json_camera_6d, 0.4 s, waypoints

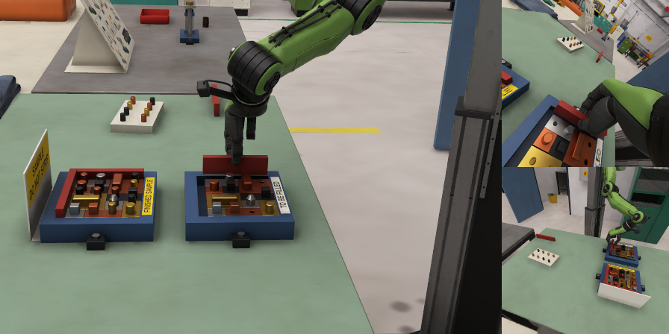R -28 -21 1272, -5 92 40, -10 -40 91, 8, tips 15 35 124, 23 58 125, 6 58 125, -10 43 55. Base. Camera 558, 4 -92 -39
{"arm": {"position": [-0.028, -0.021, 1.272], "rotation": [-0.994, -0.001, -0.111, -0.102, -0.398, 0.911], "gripper": 0.008, "thumb": [0.015, 0.035, 0.124], "index": [0.023, 0.058, 0.125], "middle": [0.006, 0.058, 0.125], "ring": [-0.010, 0.043, 0.055]}, "base": [0.000, 0.000, 0.000]}

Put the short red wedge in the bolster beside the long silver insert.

{"arm": {"position": [-0.028, -0.019, 1.274], "rotation": [-0.994, -0.002, -0.108, -0.098, -0.399, 0.912], "gripper": 0.000, "thumb": [0.017, 0.058, 0.114], "index": [0.022, 0.046, 0.121], "middle": [0.006, 0.046, 0.119], "ring": [-0.010, 0.042, 0.056]}, "base": [0.000, 0.000, 0.000]}
